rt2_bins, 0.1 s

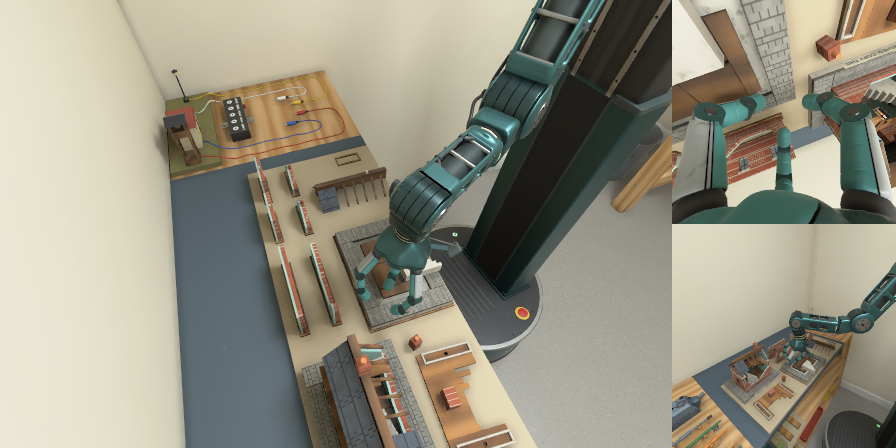R 514 158 82, 38 19 -91, 70 58 41, 50, tips 0 -33 152, 29 17 152, -29 16 152. Base. Camera 707 403 705, -24 -55 -80, -90 44 -4

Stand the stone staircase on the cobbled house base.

0 126 127 129 117 127 152 170 128 128 128 128 128 128 128 128 128 128 128 128
